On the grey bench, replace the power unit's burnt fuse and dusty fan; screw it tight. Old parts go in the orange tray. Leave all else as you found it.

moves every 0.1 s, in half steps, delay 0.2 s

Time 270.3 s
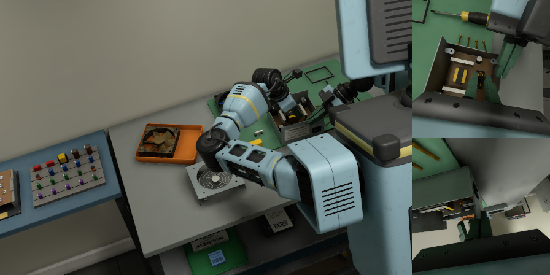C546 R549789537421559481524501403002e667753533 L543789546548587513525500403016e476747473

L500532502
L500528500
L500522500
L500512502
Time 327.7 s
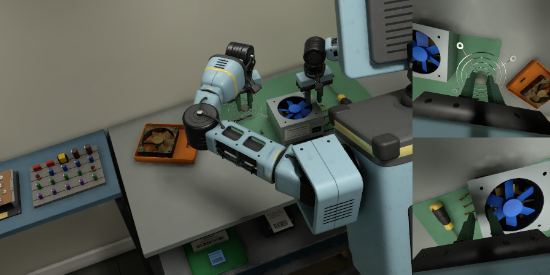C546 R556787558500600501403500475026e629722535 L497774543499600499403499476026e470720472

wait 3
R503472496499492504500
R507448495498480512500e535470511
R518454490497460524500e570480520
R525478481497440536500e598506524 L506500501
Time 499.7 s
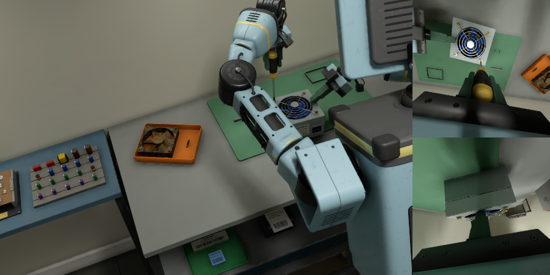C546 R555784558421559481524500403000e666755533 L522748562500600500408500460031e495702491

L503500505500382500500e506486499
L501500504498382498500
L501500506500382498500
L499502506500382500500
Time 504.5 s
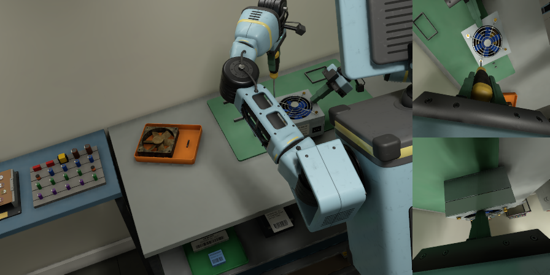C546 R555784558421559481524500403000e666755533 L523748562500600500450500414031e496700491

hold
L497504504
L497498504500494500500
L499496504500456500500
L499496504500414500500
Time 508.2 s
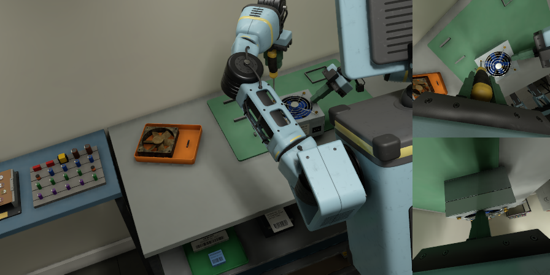C546 R555784558421559481524500403000e666755533 L523748564500600500587500451031e498697491

L500508498500612500500
L500508498500614500500
L498508498500614500500
L498508498500616500500
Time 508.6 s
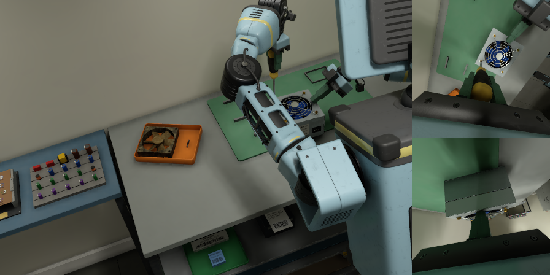C546 R555784558421559481524500403000e666755533 L523748563500600500540501408031e497699491

L496508497500614500500e492506497
L496508499500608500500e496504499
L496508499500568500500
L498508502
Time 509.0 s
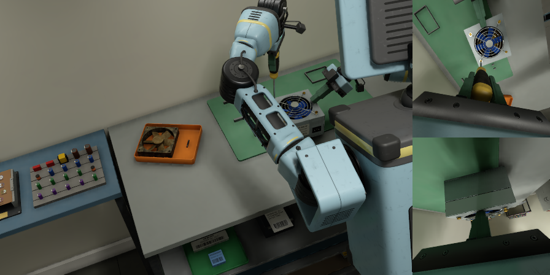C546 R555784558421559481524500403000e666755533 L523748562500600500457500409031e496700491

L498508502500506500500
hold
hold
L499502504
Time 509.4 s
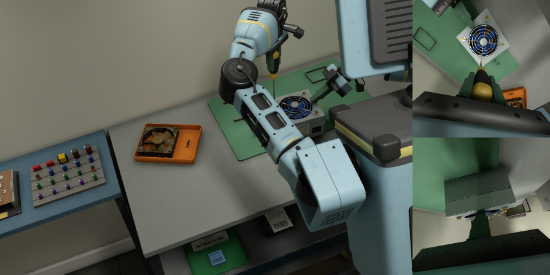C546 R555784558421559481524500403000e666755533 L523748562500600500441500420031e495701491

L499496504500494502500
L501496504500456502500
L501496504500414500500
L499498506500394500500
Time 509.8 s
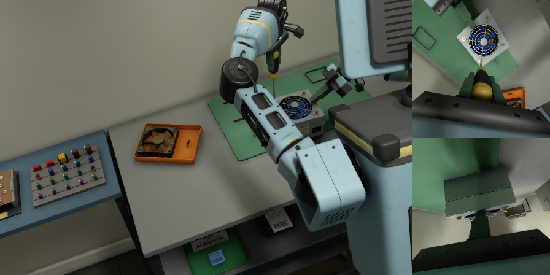C546 R555784558421559481524500403000e666755533 L523748563500600500452500412031e496700491

L499500506500390500500
L499502506500390500500
L499500506500392500500e506488499
L497500506500390500500
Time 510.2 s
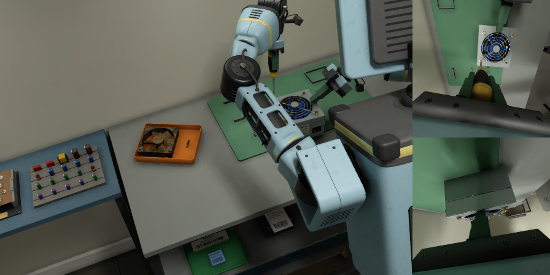C546 R555784558421559481524500403000e666755533 L523747563500600500530500405031e497699492

L497500506500390500500
L497502504500390498500
L495500503500392498500
L494500501498392500500e504486499
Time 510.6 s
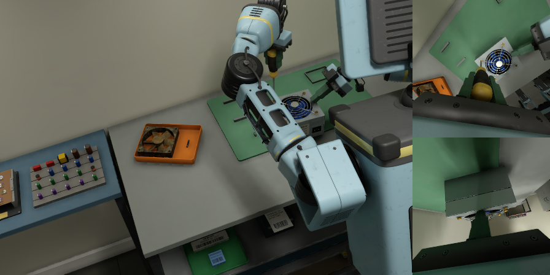C546 R555784558421559481524500403000e666755532 L523747564500600500586501449031e498698492

L496500501498390500500
L496500501500392500500
L494502499498390500500
L494500499498390500500
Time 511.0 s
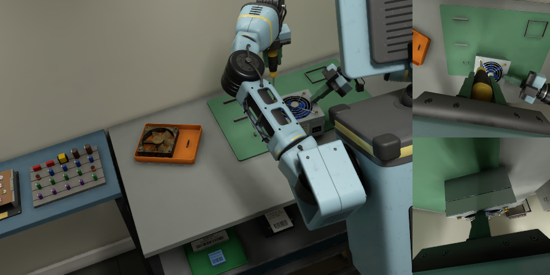C546 R555784558421559481524500403000e666755532 L522747564500600501593500537031e498695491

L498502500500398500500
L498506500500436500500
L500510500500484500500
L501508504500542500500e500502498
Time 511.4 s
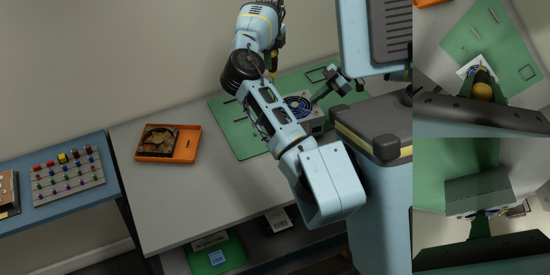C546 R555784558421559481524500403000e666755532 L521748564500600500550500586031e499694490

L501506504500586500500e500506502
L503506505500606500500
L503506505500610498500
L504506503500612498500
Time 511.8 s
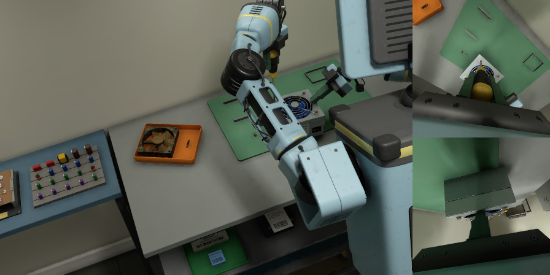C546 R555784558421559481524500403000e666755532 L522748564499600500585501553031e499695491

L504506503500612500500
L504506501500612500500
L504506501500606500500
L502506500500568500500
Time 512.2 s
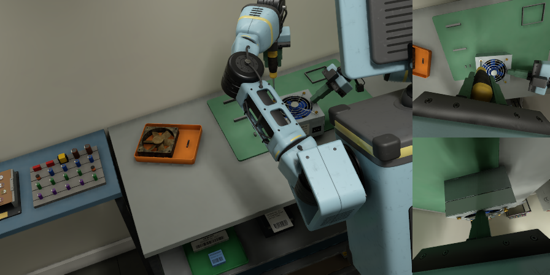C546 R555784558421559481524500403000e666755532 L522748564499600500599501486031e498697491

hold
hold
L498506502500506500500
hold
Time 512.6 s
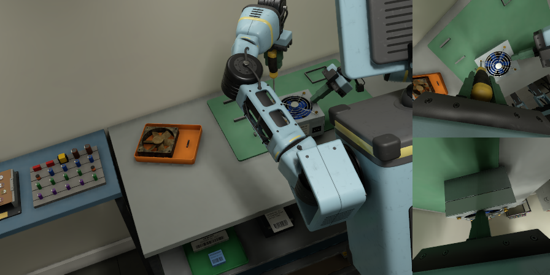C546 R555784558421559481524500403000e666755532 L523748564499600500587501450031e498698492

hold
L500492502500496500500
L502478500500486500500e506482499
L515476494500464500500e507478497
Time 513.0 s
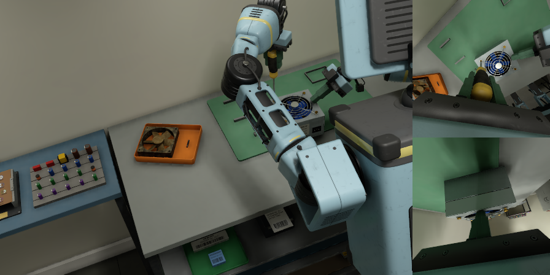C546 R555784558421559481524500403000e666755532 L523748564500600500586500450031e498698492

Re498500500 L531488484500440500500e503476492
L542498476498422500500e505470491
L549496471498408500500
L551494467500402500500
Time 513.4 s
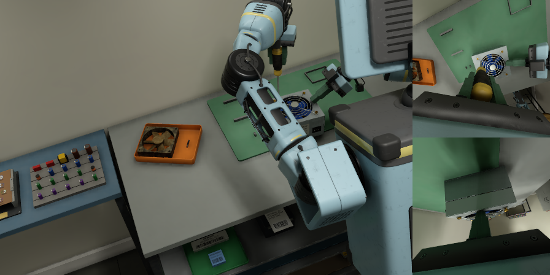C546 R555784558421559481524500403000e666755532 L527744562500600500598501481031e499694491

L551496467500402500500
L551496467498402498500
L553496467498402498500e518462488
L553496467500402500500e520460487
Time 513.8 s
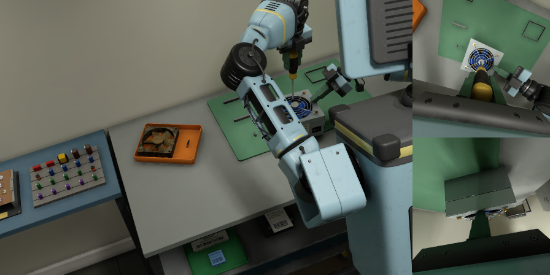C546 R555784558421559481524500403000e666755533 L538744554499600500586500551031e499688488

L553496465498400500500e526462490
L547496468498410500500
L538496473498426500500
L522498485500454500500
